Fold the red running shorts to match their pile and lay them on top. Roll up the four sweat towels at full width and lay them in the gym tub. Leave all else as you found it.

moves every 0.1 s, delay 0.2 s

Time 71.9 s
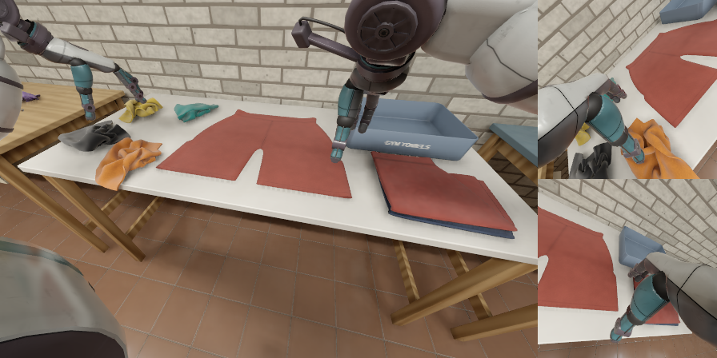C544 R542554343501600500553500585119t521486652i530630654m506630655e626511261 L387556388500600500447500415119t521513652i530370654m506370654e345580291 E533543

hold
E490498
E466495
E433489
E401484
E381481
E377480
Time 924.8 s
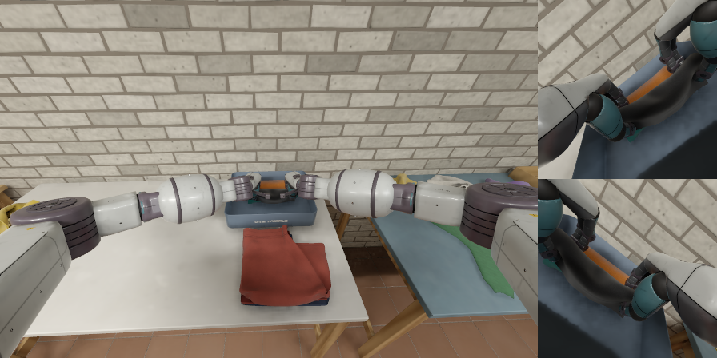C538 R524657426499596528482472594021t521536653i530577654m506578654e616574318 L479656424499596529491529405023t521464653i529419654m506422654e389584314 E500538

R500507488497500500500 L500507488497500500500
R500507488497500500500e503497499 L500508488496500500500
R500507488497500500500 L499508488496500500500
R500506489497500500500 L499507488497500500500
R500507488496500500500 L500507488497500500500
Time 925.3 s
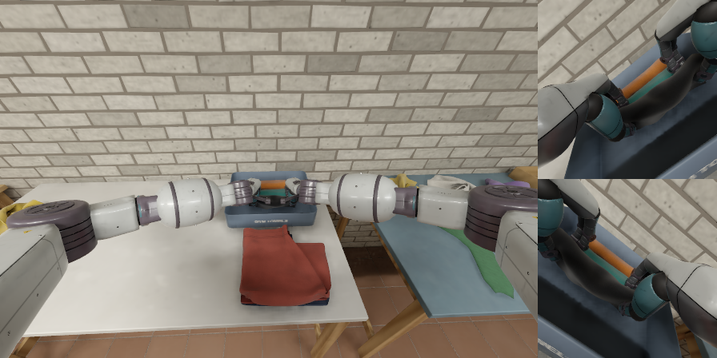C538 R524660420499597524482476595021t521536653i530577654m506578654e617574317 L479660418499597524491523403023t521464653i529419654m506422654e387585313 E500538

R500508490496500500500 L501507491496500500500e499498500
R500509493496500500500 L500508494496500500500e501497501
L500506497e501499501
hold
hold
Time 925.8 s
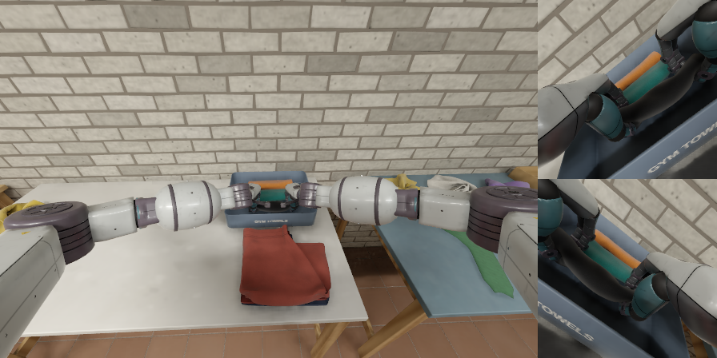C538 R524665415499598518482482597021t521536653i530577654m506578654e618574317 L479665413499598518491518402023t521464653i529419654m506422654e386585312 E500538

R500499500
hold
R500501501 L500501501
R499503506500500499500 L500502506
R499505511 L500504510
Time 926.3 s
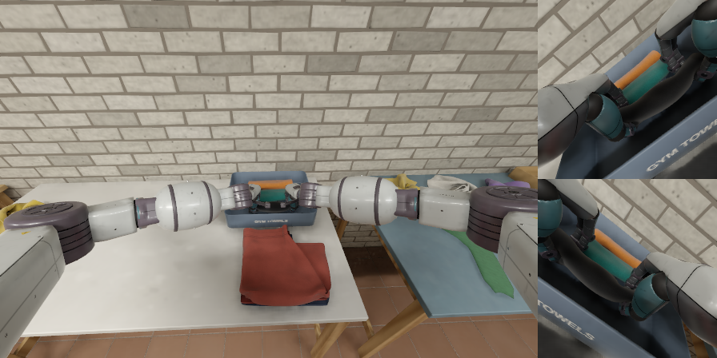C538 R524665415499598517482483597021t521536653i530577654m506578654e618574317 L479665413499598518491517402023t521464653i529419654m506422654e386585312 E500538

R499505514501500500500 L500504513501500500500
R501503515502500500500 L499502514502500500500
R501502512502500500500 L500500513
R501501510502500500500e495500503 L500500510502500500500
R500500507 L501500508
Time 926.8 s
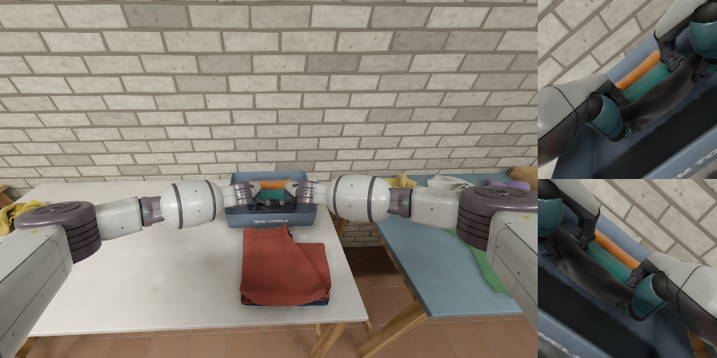C538 R524666421499598519481481596021t522536653i530577654m506578655e615575319 L479666419499598519491519402023t521464653i529419654m506422654e389586313 E500538

R500500506 L500501506
R500501503501500500500 L500500503501500500500
L500500501
hold
hold
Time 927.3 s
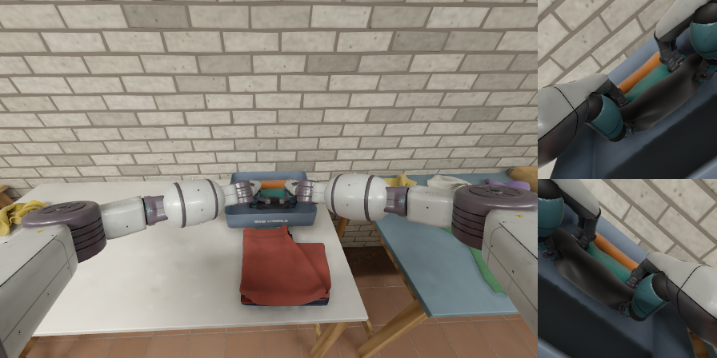C538 R524666424499598521481480596022t522535653i530577654m506578655e613576320 L479666422499598521491521403023t521464653i529419654m506422654e391587314 E500538

hold
R500500499501500500500 L500500499501500500500
R500500498 L499500497
R500500495503500500500 L499500495503500500500
R500500494504500500500 L500500494504500500500e495502496
R501501493504500500500 L501501493504500500500
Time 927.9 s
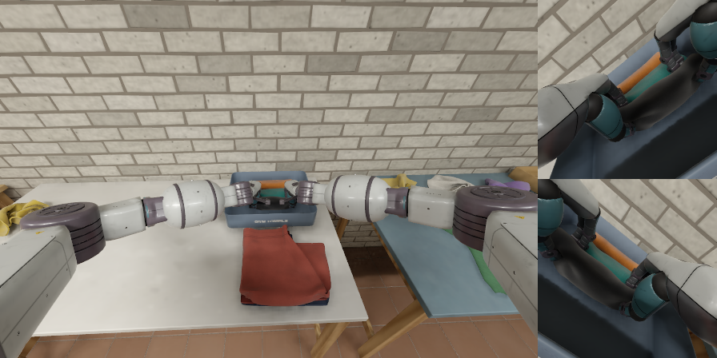C538 R524666423499598522481479596022t522536653i530577654m506578655e614576319 L479666421499598522491522403023t521464653i529419654m506422654e390587313 E500538

R500499494504500501500 L501499494504500500500
R500500494503501501500 L499501494
R500501496502500500500 L499501496502500500500
hold
hold
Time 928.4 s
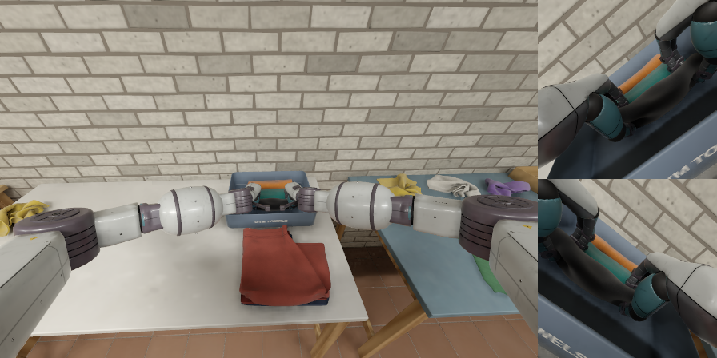C538 R524666420499596528482472594021t522536653i530577654m506578655e617580316 L479666418499596528491528404023t521464653i529419654m506422654e388589311 E500538

R500500500
L500500500
L500500500499500500500m500500501
R500499502497500500500t500499500i500503500m500503500 L500500502497500500500t500502500i500498500m500497500
R500499503495500500500t500494500i500508500m500507500 L500499504495500500500t500506500i500495500m500493500
R500499503496500500500t500492500i500512500m500510500 L500499503496500500500t500509500i500493500m500490500
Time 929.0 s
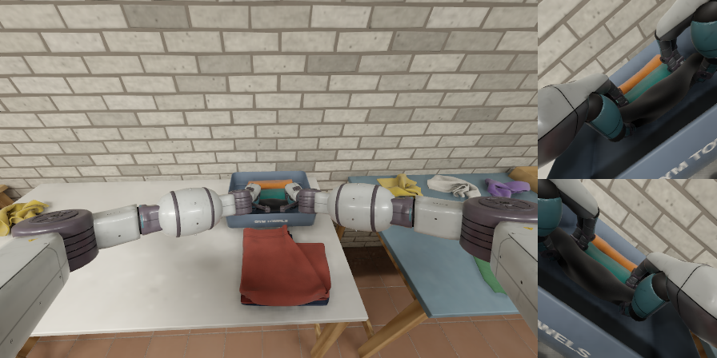C538 R524666420499596529482471594021t522536653i530577654m506578655e617580316 L479666418499596529491529405023t521464653i529419654m506422654e388589311 E500538

Rt499500500i500502500m500501500 L500500501t500501500i500501500m500498500
R500498502496500500500t500499500i500502500m500501500e496490507 L500499502496500500500t500501500i500499500m500498500
R500496503493500500500t500497500i500503500m500503500 L500496504493500500500t500503500i500497500m500496500
R499495504495500500500t500492500i500508500m500508500 L500496503494500500500t500508500i500491500m500492500
Rt500490500i500510500m500510500 Lt500511500i500490500m500490500
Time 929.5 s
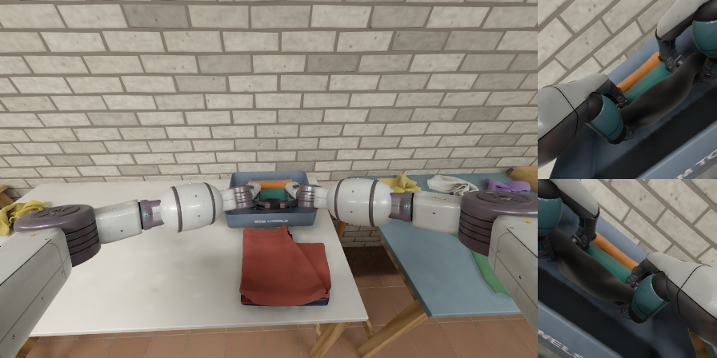C538 R524666420499598522482478596033t521531653i530584654m506585655e616576318 L479666419499598522491522403034t521470653i529415654m506415654e389587313 E500538

R500500500499500500500t500489500i500510500m500510500 Lt500510500i500490500m500491500
Rt501500500i500499500m500499500 L500498500t500499500i500501500m500501500
R500494500499500500500t500499500i500499500m500499500 L500494501t500499500i500501500m500501500
R500490501498500500500t500498500i500503500m500502500 L500491501499500500500t500502500i500498500m500497500e499490503
R500491501t500492500i500509500m500509500 L500492501t500508500i500492500m500492500e500490503
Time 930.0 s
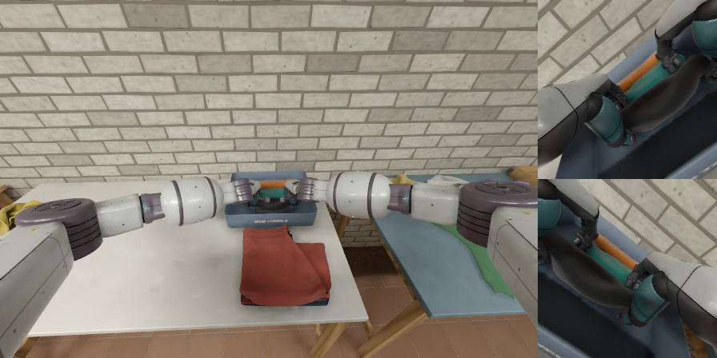C538 R524665421499599517482483597053t521521653i530594655m506595655e614573320 L479664419499599517491517402054t521479653i529405655m506405655e390584314 E500538

L501496501499500500500e500496501
L501501499
Ri500501500m500501500
hold
hold
